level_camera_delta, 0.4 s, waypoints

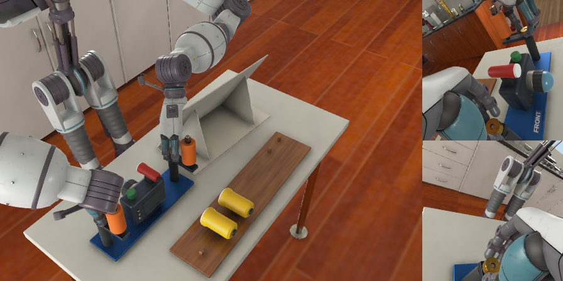R -303 929 665, 0 100 -1, -37 0 93, 20, tips 21 37 152, 33 77 154, 8 77 153. L -126 927 907, 0 100 0, -8 0 100, 30, tips 22 -33 153, 33 -83 155, 9 -83 154. Base. Camera 1080, 0 70 71, 100 0 0

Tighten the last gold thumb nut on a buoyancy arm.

R499499501501573500483t505531489i498487496m499487495 L500500501500500500499t500500500i500500500m500501500 B500500500
